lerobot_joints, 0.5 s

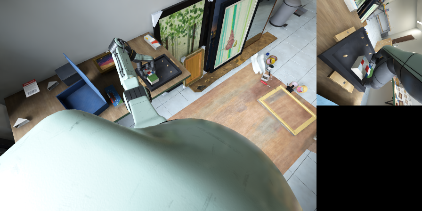R joints -57 45 50 -46 -108 57, 519 417 74, -16 -48 -86, 94 -33 1, 33, tips 19 21 149, 20 91 150, 8 54 76, -13 51 67. Torso joints 686. Base. Camera 80 36 799, 35 25 -90, 58 -81 0
{"j1.pos": -57.3, "j2.pos": 44.7, "j3.pos": 49.7, "j4.pos": -46.1, "j5.pos": -107.6, "j6.pos": 57.2, "grip.pos": 28, "thumb_x.pos": 19.5, "thumb_y.pos": 20.9, "thumb_z.pos": 148.6, "index_x.pos": 19.7, "index_y.pos": 91.0, "index_z.pos": 150.1, "middle_x.pos": 7.9, "middle_y.pos": 54.3, "middle_z.pos": 75.7, "ring_x.pos": -13.4, "ring_y.pos": 51.1, "ring_z.pos": 67.0, "t1.pos": 686.1, "forward.pos": 0.0, "left.pos": 0.0, "turn_left.pos": 0.0}

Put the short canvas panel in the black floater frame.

{"j1.pos": -57.2, "j2.pos": 43.9, "j3.pos": 49.1, "j4.pos": -45.4, "j5.pos": -105.9, "j6.pos": 58.3, "grip.pos": 15, "thumb_x.pos": 19.7, "thumb_y.pos": 31.2, "thumb_z.pos": 147.4, "index_x.pos": 20.7, "index_y.pos": 80.9, "index_z.pos": 148.9, "middle_x.pos": 8.0, "middle_y.pos": 53.4, "middle_z.pos": 76.2, "ring_x.pos": -13.4, "ring_y.pos": 51.1, "ring_z.pos": 67.0, "t1.pos": 686.2, "forward.pos": 0.0, "left.pos": 0.0, "turn_left.pos": 0.0}
